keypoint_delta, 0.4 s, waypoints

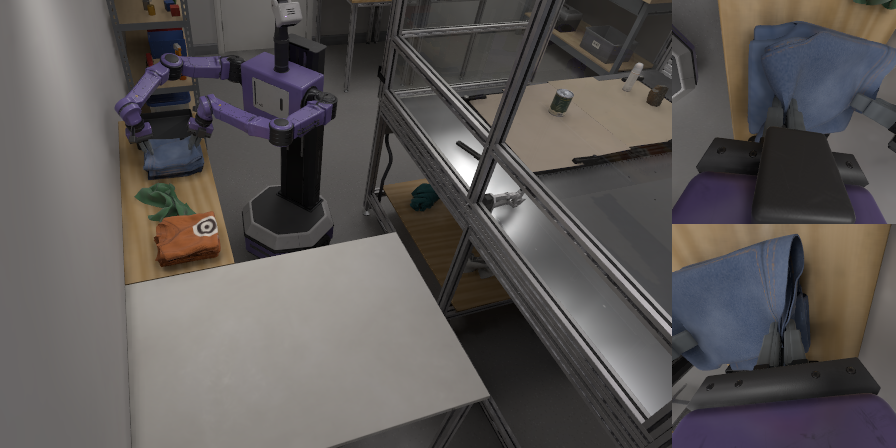R -682 1244 1625, 17 98 6, -93 18 -31, 9. L -516 1244 1681, -41 90 -14, -85 -43 -29, 9. Base. Camera 1329, 5 70 71, 100 -7 0

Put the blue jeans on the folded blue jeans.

R501512500494500497503498500 L501511499504502502497498499
